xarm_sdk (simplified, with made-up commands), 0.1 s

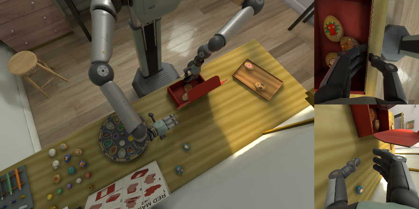R 613 -208 104, -14 82 -56, 14 58 81, 30, tips 0 -25 145, 23 23 147, 0 23 146, -23 23 147. L 403 43 52, 1 -32 -95, -100 -2 0, 0, tips 0 10 145, 23 -6 147, 0 -6 146, -23 -6 146. Base. Camera 774 -354 976, -31 13 -94, 48 88 -4
right.set_servo_cartesian([613.0, -207.8, 103.7, 124.8, -11.3, -178.0])
right.set_gripper_position(203)
right.move_thumb(0.0, -24.6, 144.7)
right.move_index(23.0, 23.2, 146.6)
right.move_middle(0.0, 23.3, 146.5)
right.move_ring(-23.0, 22.9, 146.6)
left.set_servo_cartesian([403.4, 42.8, 52.5, 179.9, -18.4, -88.6])
left.set_gripper_position(0)
left.move_thumb(0.0, 9.6, 144.6)
left.move_index(23.0, -5.5, 146.8)
left.move_middle(0.0, -5.9, 146.1)
left.move_ring(-23.0, -6.2, 145.6)
base.move(0.0, 0.0, 0.0)

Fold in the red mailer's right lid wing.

right.set_servo_cartesian([611.5, -196.6, 103.5, 124.9, -11.3, -178.0])
right.move_thumb(0.0, -24.2, 144.7)
right.move_index(23.0, 23.7, 146.4)
right.move_middle(0.0, 23.2, 146.4)
right.move_ring(-23.0, 22.8, 146.7)
left.set_servo_cartesian([403.3, 43.3, 50.3, 179.9, -18.4, -88.7])
left.set_gripper_position(2)
left.move_thumb(0.0, -13.4, 132.0)
left.move_index(23.0, 9.5, 139.3)
left.move_middle(0.0, 7.1, 139.6)
left.move_ring(-23.0, 5.8, 140.1)
base.move(0.0, 0.2, 0.0)
